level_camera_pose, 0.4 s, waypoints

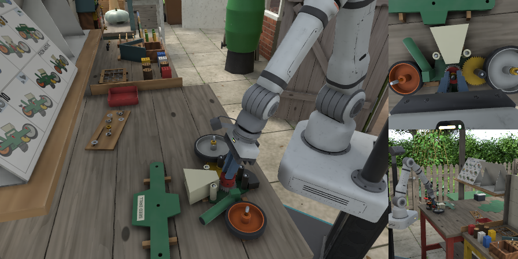R 96 507 521, -27 96 -6, -22 0 98, 17. Base. Camera 568, 0 57 82, 100 0 0
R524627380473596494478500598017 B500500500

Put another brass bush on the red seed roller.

R524627380473596494478500598028
